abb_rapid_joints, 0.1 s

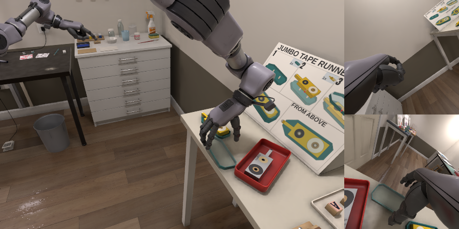R joints -27 59 69 90 -87 -147, 90 -611 52, -7 -4 -100, -50 87 0, 90, tips 15 -6 124, 25 99 126, 5 99 125, -15 99 121, -38 94 107. L joints 13 3 96 50 -76 -55, 539 137 177, 18 -29 -94, -49 80 -34, 0, tips 33 -78 94, 26 -110 122, 5 -40 64, -11 -37 59, -27 -36 54. Torso joints 729. Base. Camera -448 -578 518, 79 19 -58, 24 -97 0
T_ROB_R: MoveAbsJ [-27.3,59.3,69.4,89.9,-86.9,-146.9], vmax, fine, tool0;
T_ROB_R: g_MoveTo 90.0;
T_ROB_R: Set_thumb [14.6,-5.9,124.4];
T_ROB_R: Set_index [25.3,99.0,125.7];
T_ROB_R: Set_middle [5.0,99.3,125.2];
T_ROB_R: Set_ring [-15.4,98.8,121.3];
T_ROB_R: Set_little [-38.0,94.1,107.1];
T_ROB_L: MoveAbsJ [13.4,3.3,96.1,50.4,-76.4,-55.4], vmax, fine, tool0;
T_ROB_L: g_MoveTo 0.0;
T_ROB_L: Set_thumb [32.5,-78.2,94.0];
T_ROB_L: Set_index [26.4,-110.0,121.6];
T_ROB_L: Set_middle [5.0,-40.2,63.7];
T_ROB_L: Set_ring [-11.2,-37.5,58.7];
T_ROB_L: Set_little [-26.8,-35.9,54.2];
Set_torso [728.6];
Set_base [0.0,0.0,0.0];

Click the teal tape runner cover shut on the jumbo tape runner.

T_ROB_R: MoveAbsJ [-25.2,57.2,67.5,87.3,-87.8,-147.8], vmax, fine, tool0;
T_ROB_R: g_MoveTo 82.7;
T_ROB_R: Set_thumb [14.6,-0.9,124.4];
T_ROB_R: Set_index [24.8,95.0,125.7];
T_ROB_R: Set_middle [5.0,93.8,125.2];
T_ROB_R: Set_ring [-14.9,92.3,121.3];
T_ROB_R: Set_little [-36.5,88.6,109.1];
T_ROB_L: MoveAbsJ [13.4,3.3,96.2,50.5,-76.4,-55.3], vmax, fine, tool0;
T_ROB_L: Set_thumb [32.5,-78.1,93.9];
T_ROB_L: Set_index [26.3,-110.0,121.7];
T_ROB_L: Set_middle [5.0,-40.2,63.6];
T_ROB_L: Set_ring [-11.0,-37.5,58.6];
T_ROB_L: Set_little [-26.7,-35.8,54.1];
Set_base [-0.1,0.0,0.0];
